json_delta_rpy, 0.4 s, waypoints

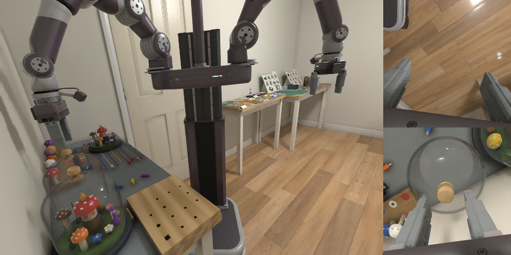R 411 -435 1018, 0 0 -100, 92 39 0, 46. L 68 546 1057, 0 0 -100, 0 100 0, 94. Base. Camera 879 25 1199, -94 -10 -32, -8 99 -8

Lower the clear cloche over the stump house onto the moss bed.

{"right": {"position": {"x": -0.9, "y": -7.0, "z": -46.1}}, "left": {"position": {"x": 0.2, "y": -0.2, "z": 0.1}}}
